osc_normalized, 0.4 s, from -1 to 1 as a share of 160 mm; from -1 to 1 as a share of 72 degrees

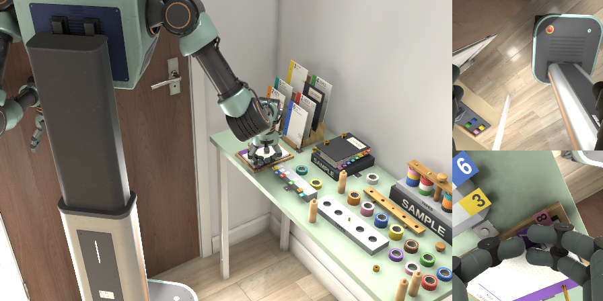R 319 -426 28, 9 6 -99, -22 97 3, 1, tips 0 -11 130, 12 8 131, -12 5 130. L 139 242 139, -1 1 -100, -2 -100 -1, 126, tips 0 75 145, 12 -74 147, -12 -74 147. Base. Camera -1242 -590 1206, 80 15 -58, 17 -98 -2

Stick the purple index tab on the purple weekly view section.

[-0.005, 0.003, -0.054, -0.009, 0.009, 0.049, 0.99, 0.000, 0.000, 0.000, 0.000, 0.000, 0.000, 0.000, 0.000, 0.000, 0.000, 0.000, 0.000, 0.000, 0.000, 0.000, -1.00, 0.000, 0.000, 0.000, 0.000, 0.000, 0.000, 0.000, 0.000, 0.000, 0.000, 0.000, 0.000]
